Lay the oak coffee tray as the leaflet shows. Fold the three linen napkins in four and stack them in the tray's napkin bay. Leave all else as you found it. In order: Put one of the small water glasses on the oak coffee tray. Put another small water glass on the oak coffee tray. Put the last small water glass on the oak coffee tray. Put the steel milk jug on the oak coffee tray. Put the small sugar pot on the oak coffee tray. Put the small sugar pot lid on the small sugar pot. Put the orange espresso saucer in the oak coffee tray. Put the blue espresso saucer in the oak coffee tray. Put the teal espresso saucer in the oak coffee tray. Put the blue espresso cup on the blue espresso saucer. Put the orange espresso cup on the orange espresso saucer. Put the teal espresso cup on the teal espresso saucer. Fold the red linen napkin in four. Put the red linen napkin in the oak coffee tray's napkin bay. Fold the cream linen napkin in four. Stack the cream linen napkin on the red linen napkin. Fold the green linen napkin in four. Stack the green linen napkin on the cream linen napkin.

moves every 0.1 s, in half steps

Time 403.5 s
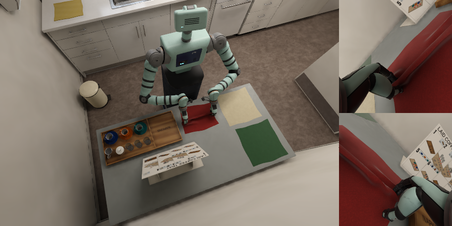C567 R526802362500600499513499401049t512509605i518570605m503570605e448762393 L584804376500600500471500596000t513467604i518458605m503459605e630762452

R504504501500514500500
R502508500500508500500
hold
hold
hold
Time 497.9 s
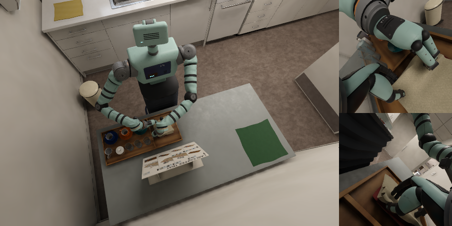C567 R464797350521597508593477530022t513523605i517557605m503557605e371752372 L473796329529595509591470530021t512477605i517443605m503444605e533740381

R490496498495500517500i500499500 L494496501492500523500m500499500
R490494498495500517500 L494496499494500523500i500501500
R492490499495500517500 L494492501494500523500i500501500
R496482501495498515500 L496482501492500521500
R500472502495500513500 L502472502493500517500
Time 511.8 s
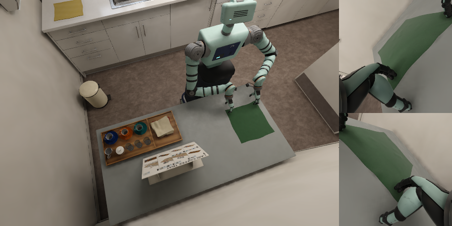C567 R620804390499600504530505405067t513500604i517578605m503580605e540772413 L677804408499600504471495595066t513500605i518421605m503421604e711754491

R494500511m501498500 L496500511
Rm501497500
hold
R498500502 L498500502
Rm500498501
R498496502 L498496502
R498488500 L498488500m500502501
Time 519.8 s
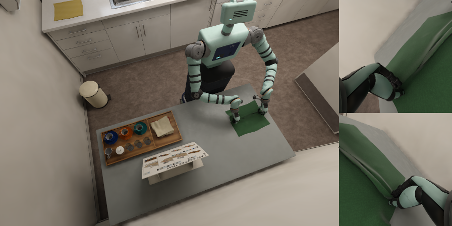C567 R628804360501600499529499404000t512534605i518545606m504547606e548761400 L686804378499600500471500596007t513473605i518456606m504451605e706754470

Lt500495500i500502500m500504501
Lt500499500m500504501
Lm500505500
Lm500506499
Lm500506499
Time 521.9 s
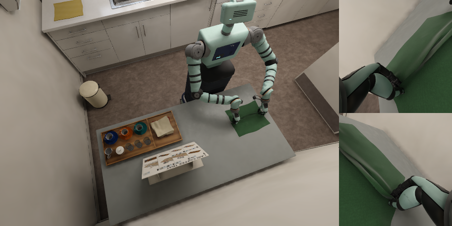C567 R628804359501600499529499404013t512529605i518551606m503557606e548761400 L686804377499600500471500596016t514476605i517450606m504445606e706754469

R499504494t501465499i500528499m500525499 L503504494t499534499i500462499m499466499
R501504494t501472498i500526497m500519498 L503506494t499520498i500469495m500476496
R501504494t500480496i499518495m500510498 L501506496t500507499i500479494m500485496
R501502496t500486497i500505499m500504500 L501502496m500491498
R500500498t500493499i500496501m500501501 L500500498t500499500i500502501
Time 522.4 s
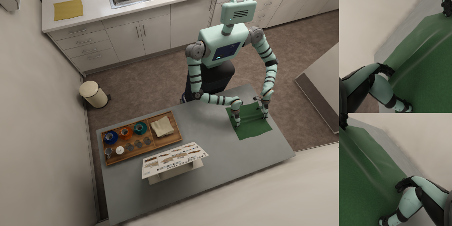C567 R629805357500600499529499404073t513494602i517582603m503578604e549760399 L686805375499600500471500596080t513503604i518410601m503412603e705754468

R499500496t500509502i500490502m500498501 L500500498i500509503m500505502
R499500496t500519503i500488502m500495501 L501500496t500497500i500510503m500508502
R501500494t500506502i500499501m500499501 L501502494i500506502m500508502
R501502494t500504500i500497500m500498500 L501502494t500498501i500503501m500507502
R499502494t501508500i500495500m500497500 L501502496t500498501m500507502
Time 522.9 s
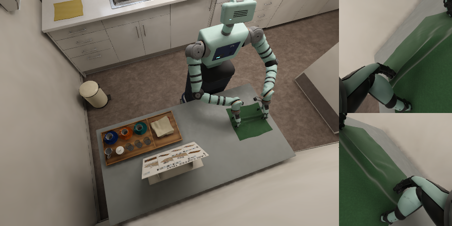C567 R629804356500600500529499404059t512502605i517572606m504574605e550759398 L687804374500600499471500596069t513501604i517420605m503418604e705754467

R499502494t501512500i500491499m500496500 L501504496
R501502494t500509500i500494500 L501504496
R501502496i500496500m500497500 L500504498
R499502494i500498500m500496500 L501502496
R499502494 L501504496t499500500
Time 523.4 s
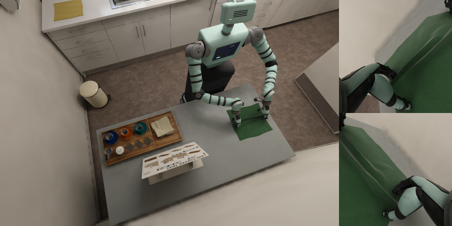C567 R630804354500600500529500404044t513510605i517564605m504569605e550759398 L687804372500600499471501596065t513500605i517420605m503424605e705754465

R501502494m500497500 L501504496t500501499
R501502494i500499500 L501502496m500498501
R501500494t500501500 L501502496m500496501
Rm500499500 L501504494t500501500m500495501
R498502498 L501504494m500495501
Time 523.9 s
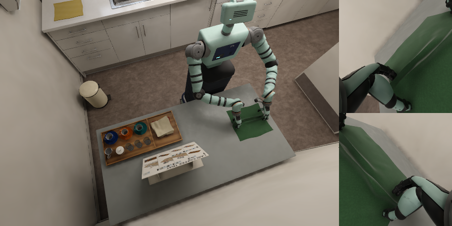C567 R630804353500600500529500404042t512510605i517563605m504566605e551758397 L688804371500600499471501596066t513501604i517420605m503424605e704754464

R498502498 L500502498m500494501
L500502500m500494500
Lm500495500
Lm500496500
hold
hold
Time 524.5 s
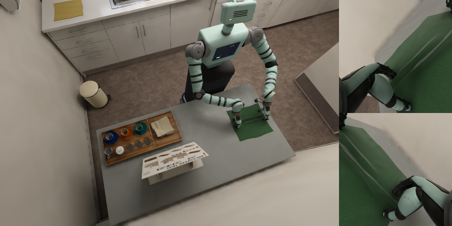C567 R630804353500600500529500404042t512509605i517563605m504566605e551758397 L688804371500600499471501596069t513501604i517420605m503419605e704754464

R500502500502500500500 L500500500504500501500
R500500500507500503500 L500498500509500504500m500499500
R498500498509500504500 L500500498511500504500
R501500496i500506500m500503500 L501502496m501500500
R501502496t500494500i500514500m500510501 L501502494504500501500m501500501
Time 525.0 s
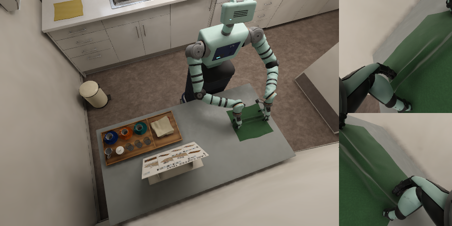C567 R630804352498600504529505404042t512511605i517563605m504566605e553757397 L688804370498600504471495596069t513501604i517420605m504419605e704752461

R501502492t500492500i500518500m500514501 L504502491m500500501
R502502488i501517499m500513500 L505502487
R503504486i501512499m500511500 L505504483
R505504485i500501500 L506504481
R505502485i500496501 L506504481
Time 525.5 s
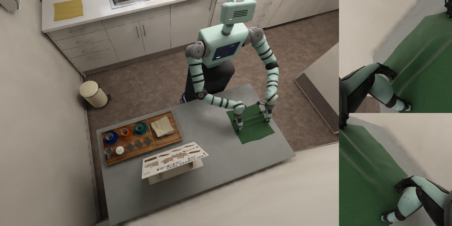C567 R631804349498600504529504404065t512503605i518581605m503579604e555755396 L690804365498600505471495596068t513501604i517420605m503422605e702751457

R503502484i500494501m500504501 L508504481
R503504486m500502501 L505504483m500497501
R502504490i500497500m500501501 L502502488m500496501
R501502494m500500501 L501502492
R501502496m500500501 L503504494
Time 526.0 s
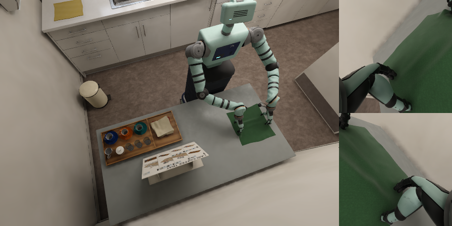C567 R632804346498600504529504404062t512503605i518575605m504578605e557753395 L691803361498600505471495596068t513501604i517420605m503421606e701750454

Rm500500501
hold
Rm500500501 Lm500496500
hold
R500500500 L500500502
R500494500 L500496502
R498488502m499500501 L500490500
R498484502 L498486502m500499500
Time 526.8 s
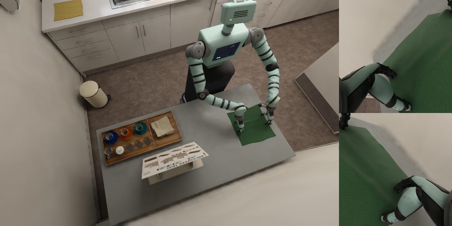C567 R632803345498600504529505404061t512503605i518575605m503577606e557753394 L691803361498600505471494596070t513501604i517420605m504417606e701750454

R498484502m500499500 L497486504m500502500
Lm500503500
R497494504m501499499
hold
hold
hold
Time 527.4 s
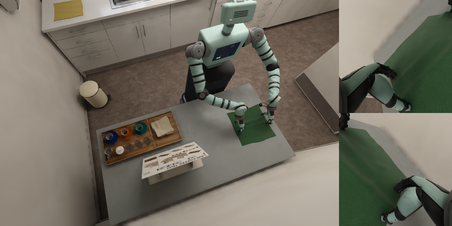C567 R632801345498600505529505404060t512503605i518575605m504576605e557753394 L691802361498600506471494595069t513501604i517420605m504420606e701749454

hold
R499498504 L498496502
hold
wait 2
R498496500t500505500i500494500m500495500 Lt500495500i500506500m500505500
L498496502498500500500t500489500i500511500m500510500
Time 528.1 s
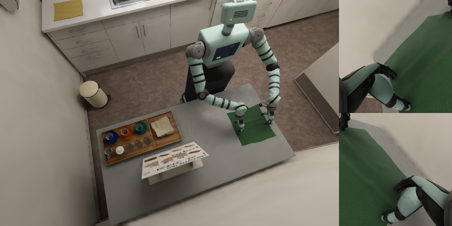C567 R633801345498600505529505404056t512504605i518573605m504574605e557753394 L691802361498600505471494596064t513499604i517423605m504422606e701749454

R498498500498500498500m500495500 L496496501496500497500t500488500i500512500m500511500
R498498498496500497500t500504500i500495500m500495500 L495498503496500497500t500497500i500502500m500501499
R499498496494502499500t500504500m500495500 L495498503496500499500t501488499i500507500m500504499
Rt500504500 L496496501494502499500t500497500i500502500m500504500
R498498498496500497500i500498500m500499500 L496496501494502497500t500493500i500506500m500504500
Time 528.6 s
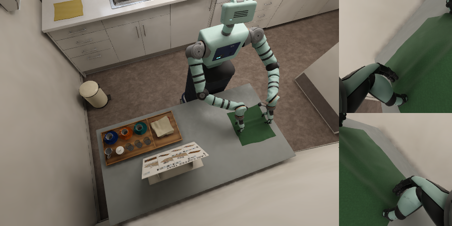C567 R633802344500600502528502404044t513510605i518566605m504567605e557753394 L690802361500600501472499596041t513486604i517434605m504432605e702750455

R498498498496500497500t501510499i500493499m500497499 L495498503496500497500t501485497i500512498m500508499
R498500498t500501500i500499500m500499500 L496502501496500499500t500502500i500499500m500501500
R498502500498500500500i500502500m499500500 L498504502i500497500
R498502502 L498502502t499509501
R498502502m500501500 L498500502
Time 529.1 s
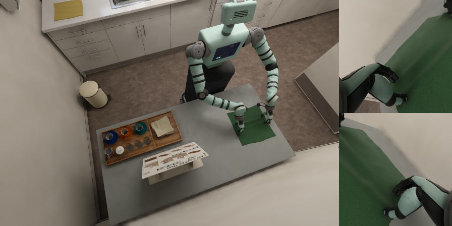C567 R633803344500600500528500404042t513512605i518566605m503566605e556753395 L690803361500600499472501596041t513487604i517434605m504434605e701751456

hold
L498498502
hold
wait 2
R498500502 L500500502
R498504502 L500504502
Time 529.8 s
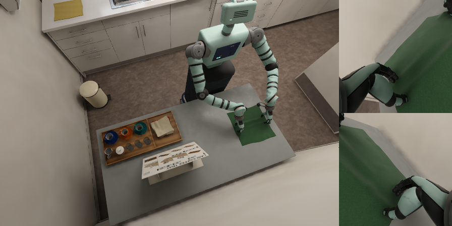C567 R633804344500600500528500404042t513512605i518567605m504567605e556753395 L690804361500600499472501596041t513488604i517434605m504433605e701752456

L498502502
L498500502
R500500502 L498500502
L498502502
R498500502
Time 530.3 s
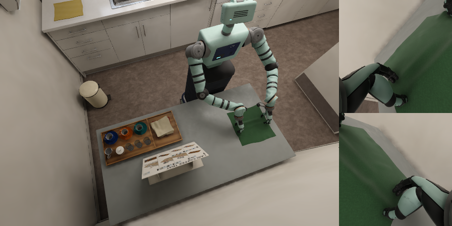C567 R633804344500600500528499404042t512512604i518567605m504567605e557754395 L690804361500600499472501596041t512488604i517434605m504433605e701752456

hold
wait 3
R497500504t500506500i500495500m500495500 L497500504t501494500i500505500m500505500
R497500506t500512500i500489500m500489500 L497500506t501488500i500511500m500511500
R497502506t500512500i500488500m500488500 L497502507t501488500i500512500m500512500
R497502506t501504500i500497500m500499500 L497502507t501496500i500502500m500501500
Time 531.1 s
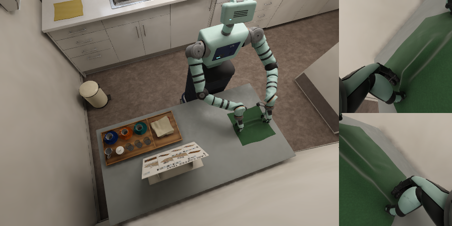C567 R633804345500600500528500404023t512521605i518557605m504557605e556754395 L690804362500600499472501596022t513479604i517444605m504443605e701752456

R497502507t502514496i500492498m500496499 L499502506t501486497i500508498m500503499
R497502506t503523491i499486495m500493497 L499502506t502477492i500514495m500507497
R497502506t503525490i499483494m500490497 L497500507t503475490i500517494m500509497
R495500507t502517493i499489496 L497500507t502482493m500508498
R494498509i500491497m500495499 L497500507i499509497m500505499
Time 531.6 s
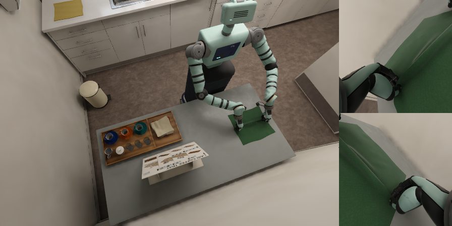C567 R632805346500600500528500404000t514537600i517548602m504550602e555755396 L689805363500600499472501596000t514463600i518452603m504449603e701753458

R494498509t501511496 L496500509t501490496
R497500506t501509497i500492498 L497500507t501492497i499508498m500504500
Rt500506498i500493498m500498500 Lt501495499i500507499m500503500
R500502502t500502500i500496499m500499500 Lt500499500i500504499m500502500
Rt499499501i500497500m500500501 Lt500501501i500503500m500501500
Rt499497502i500499501m500501501 Lt500502501i500501500
Rt499496502i500500501 Lt500503502m500500501
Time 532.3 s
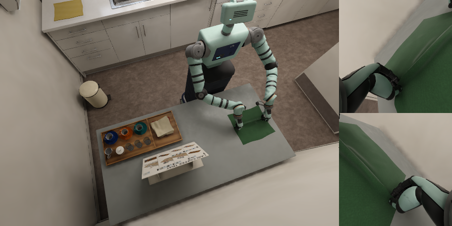C567 R632805347501600499528499404001t514535602i518547604m504549604e555756396 L689804364500600499472501596001t513465602i517453604m503450604e702753459

Rt499496502i500501501m500501501 Lt500504502i500499501
Ri500502501
Rt499497501
hold
R498504500t500497501i500502501 Lt500502501
R498502500t500496501m500501501
R498496500t500494501i500505501m500503501
